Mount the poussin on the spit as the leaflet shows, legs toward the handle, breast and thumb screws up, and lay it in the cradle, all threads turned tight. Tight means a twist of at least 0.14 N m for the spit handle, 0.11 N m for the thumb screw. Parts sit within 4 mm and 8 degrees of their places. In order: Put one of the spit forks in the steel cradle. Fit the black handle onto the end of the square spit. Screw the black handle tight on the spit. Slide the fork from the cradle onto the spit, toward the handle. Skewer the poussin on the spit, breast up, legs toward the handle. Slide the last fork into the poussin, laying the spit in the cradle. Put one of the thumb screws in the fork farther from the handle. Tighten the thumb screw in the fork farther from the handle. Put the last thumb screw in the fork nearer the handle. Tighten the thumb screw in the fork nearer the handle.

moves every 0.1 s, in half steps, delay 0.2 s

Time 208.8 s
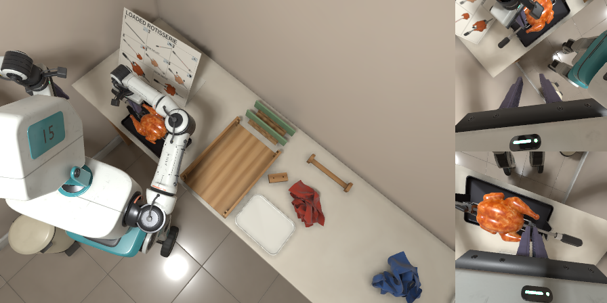C570 R425791397500600500419500559007e481714348 L377736372503600508537507407046e306697368

R499504504502610501500
R499504504502610501500e495482496
R499504504500608500500
R501504504500608500500
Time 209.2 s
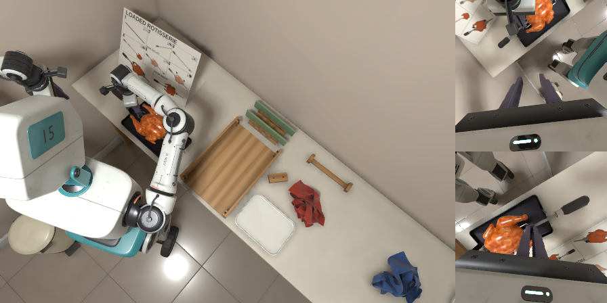C570 R425791398500600500489500599007e480712347 L377736372503600508537507407046e306697368

R501504504502608501500
R501504502502604501500
R501504502500588500500e491482495
R501504502500566500500
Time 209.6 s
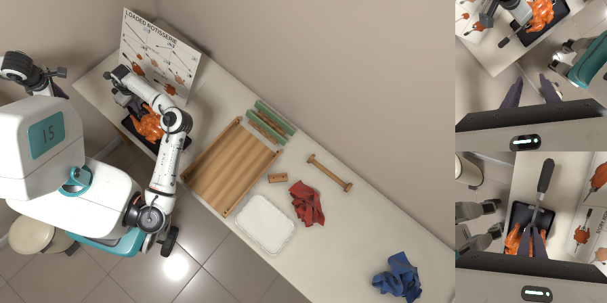C570 R425791398500600500564500577007e478709347 L377736372503600508537507407046e306698368

R501504502500538500500
hold
hold
R499504502502500499528
